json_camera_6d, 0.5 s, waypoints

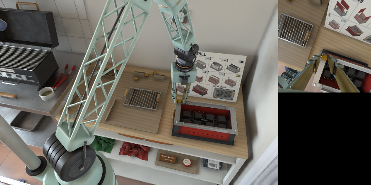R 236 35 1206, 5 69 72, 100 -1 -6, 35. Base. Camera 1054, -5 -69 -72
{"arm": {"position": [0.236, 0.035, 1.206], "rotation": [0.032, -0.722, 0.691, 0.998, -0.011, -0.058], "gripper": 0.035}, "base": [0.000, 0.000, 0.000]}

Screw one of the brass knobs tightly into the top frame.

{"arm": {"position": [0.236, 0.036, 1.206], "rotation": [0.030, -0.722, 0.691, 0.998, -0.013, -0.057], "gripper": 0.022}, "base": [0.000, 0.000, 0.000]}
